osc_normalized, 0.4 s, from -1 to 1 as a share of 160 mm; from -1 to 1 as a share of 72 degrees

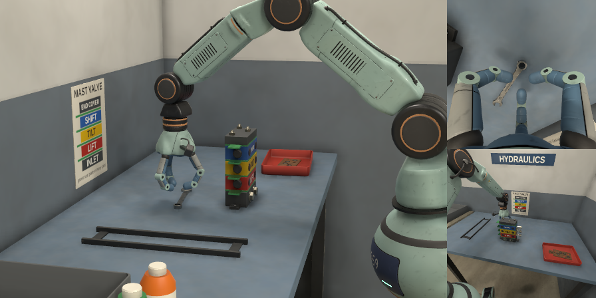R 457 -289 46, 0 0 -100, 97 -26 0, 29, tips 0 -24 132, 19 11 132, -19 11 132. Base. Camera 605 1311 505, -16 -96 -22, -99 16 0

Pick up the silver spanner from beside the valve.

[0.001, 0.006, -0.031, 0.000, 0.000, 0.021, 0.58, 0.000, -0.004, 0.013, 0.027, 0.015, 0.023, -0.027, 0.016, 0.023, 0.000, 0.000, 0.000]
